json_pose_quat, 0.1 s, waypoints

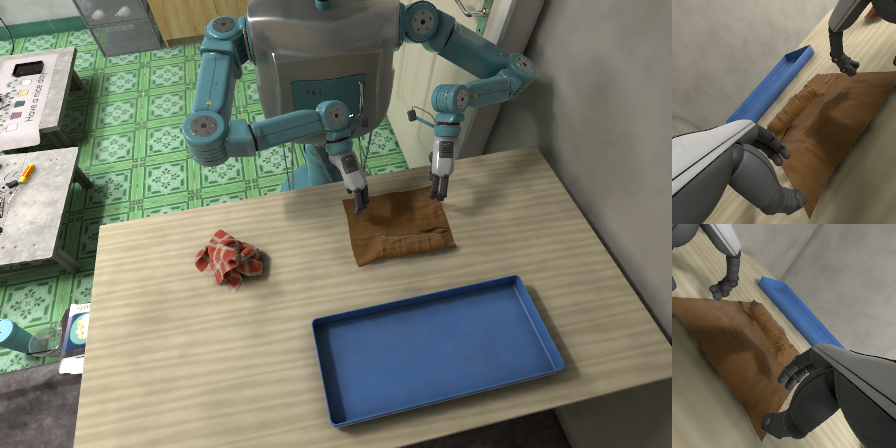R 457 23 45, 2 0 -100, 97 24 2, 46, tips 15 16 124, 21 77 126, 4 77 125. L 450 234 45, 2 0 -100, -99 17 -2, 46, tips 15 -16 124, 22 -77 125, 4 -77 125. Base. Camera 1062 -99 877, -54 6 -84, 15 99 -2
{"right": {"position": [0.457, 0.023, 0.045], "rotation": [0.008, 0.616, 0.788, 0.007], "gripper": 0.046, "thumb": [0.015, 0.016, 0.124], "index": [0.021, 0.077, 0.126], "middle": [0.004, 0.077, 0.125]}, "left": {"position": [0.450, 0.234, 0.045], "rotation": [0.006, -0.644, 0.765, -0.005], "gripper": 0.046, "thumb": [0.015, -0.016, 0.124], "index": [0.022, -0.077, 0.125], "middle": [0.004, -0.077, 0.125]}, "base": [0.000, 0.000, 0.000]}

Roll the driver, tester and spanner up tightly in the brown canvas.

{"right": {"position": [0.457, 0.023, 0.016], "rotation": [0.007, 0.616, 0.788, 0.006], "thumb": [0.016, 0.016, 0.124]}, "left": {"position": [0.450, 0.234, 0.016], "rotation": [0.002, -0.639, 0.769, -0.007], "thumb": [0.015, -0.017, 0.124], "middle": [0.004, -0.078, 0.126]}}
